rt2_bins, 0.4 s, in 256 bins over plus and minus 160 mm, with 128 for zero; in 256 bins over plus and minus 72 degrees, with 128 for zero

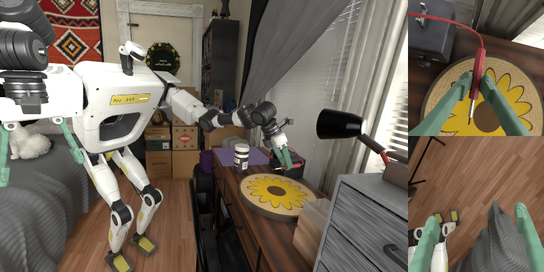R 497 -442 1021, 0 0 -100, 0 -100 0, 124. L 880 243 895, 38 33 -86, 73 -68 7, 14. Camera 1020 -536 1225, -57 77 -29, 80 60 3

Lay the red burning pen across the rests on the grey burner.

0 128 128 128 128 128 128 0 110 134 197 130 108 130 238
